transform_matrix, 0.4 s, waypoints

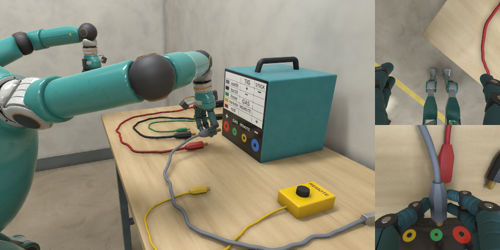R 484 -506 69, 16 -7 -98, 53 85 3, 19, tips 0 -17 144, 12 20 146, -12 19 146. L 508 62 139, 0 0 -100, 0 -100 0, 126, tips 0 75 145, 12 -74 147, -12 -74 147. Base. Camera -274 -884 410, 80 48 -35, 52 -86 0
right matrix: -0.831 0.531 0.162 0.484 0.528 0.847 -0.066 -0.506 -0.172 0.031 -0.985 0.069; gripper: 0.019; thumb: 0.000 -0.017 0.144; index: 0.012 0.020 0.146; middle: -0.012 0.019 0.146
left matrix: 1.000 0.001 0.001 0.508 0.001 -1.000 0.001 0.062 0.001 -0.001 -1.000 0.139; gripper: 0.126; thumb: 0.000 0.075 0.145; index: 0.012 -0.074 0.147; middle: -0.012 -0.074 0.147
base: 0.000 0.000 0.000

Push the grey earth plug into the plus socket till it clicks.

right matrix: -0.830 0.528 0.181 0.547 0.524 0.849 -0.074 -0.481 -0.193 0.033 -0.981 0.060; gripper: 0.004; thumb: 0.000 0.024 0.115; index: 0.012 -0.017 0.126; middle: -0.012 -0.017 0.126
left matrix: 1.000 0.001 0.000 0.508 0.001 -1.000 0.000 0.062 0.000 0.000 -1.000 0.140
